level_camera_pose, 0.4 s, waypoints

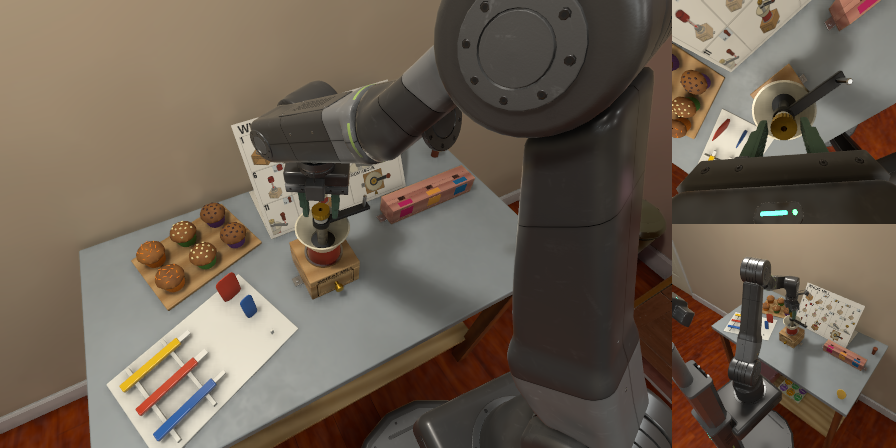R -38 536 454, 1 100 0, 100 -1 -9, 46. Base. Camera 764, -1 79 62, 100 1 0
R490634363501600500600499491046 B500500500

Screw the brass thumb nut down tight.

R490634364501600500592499538031
